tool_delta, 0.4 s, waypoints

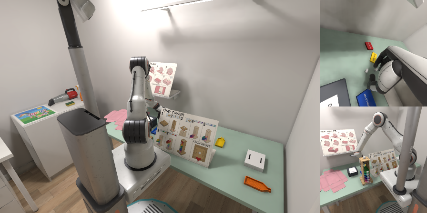R 19 711 1164, 0 100 -1, 99 0 12, 15, tips 24 41 155, 25 93 157, 9 61 105, -14 57 94, -31 55 84. Base. Camera 1561, -2 42 91, 100 5 0

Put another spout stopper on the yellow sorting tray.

R498509510499500500499t500500500i500499500m500500500r500500500l501500500 B500500500
